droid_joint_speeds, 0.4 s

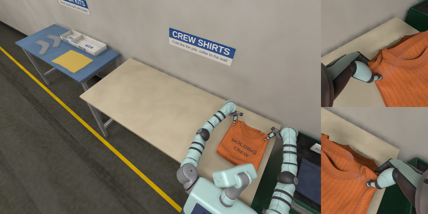R joints 100 26 -32 35 96 -105 66, 722 -82 115, -37 37 -85, 92 1 -39, 4, tips 13 26 106, 18 43 106, 7 43 105. L joints 95 33 -28 42 98 -109 66, 720 150 114, -36 -37 -85, -92 -1 39, 2, tips 12 -27 106, 18 -41 105, 4 -42 106. Torso joints 127. Base. Camera -253 105 1317, 50 40 -77, 59 -81 -3

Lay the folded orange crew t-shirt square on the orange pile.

[-0.03, -0.01, -0.01, -0.01, -0.07, 0.11, -0.08, 1.00, 0.000, 0.000, 0.000, 0.000, 0.000, 0.000, 0.000, 0.000, 0.000, -0.04, -0.01, -0.01, 0.00, -0.08, 0.12, -0.09, 1.00, 0.000, 0.000, 0.000, 0.000, 0.000, 0.000, 0.000, 0.000, 0.000, 0.000, 0.000, 0.000, 0.000]
